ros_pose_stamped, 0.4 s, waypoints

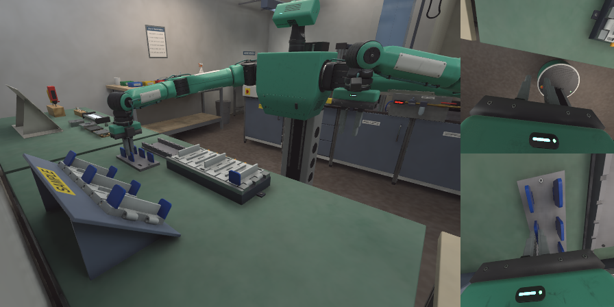R 761 -353 51, 0 0 -100, -100 1 0, 5. L 417 379 210, 0 -1 -100, 1 -100 1, 26. Base. Camera 1154 556 409, -69 -61 -38, -66 75 0
right_pose: {position: {x: 0.7610, y: -0.3526, z: 0.0513}, orientation: {x: 0.704, y: -0.710, z: -0.001, w: 0.002}}
right_gripper: {position: 0.0053}
left_pose: {position: {x: 0.4170, y: 0.3785, z: 0.2096}, orientation: {x: 1.000, y: 0.005, z: 0.000, w: 0.003}}
left_gripper: {position: 0.0263}
base: {forward: 0.0000, left: 0.0000, turn_left: 0.000}

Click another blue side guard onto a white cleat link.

right_pose: {position: {x: 0.7610, y: -0.3525, z: 0.0613}, orientation: {x: 0.705, y: -0.709, z: -0.001, w: 0.002}}
right_gripper: {position: 0.0000}
base: {forward: 0.0001, left: 0.0000, turn_left: 0.000}
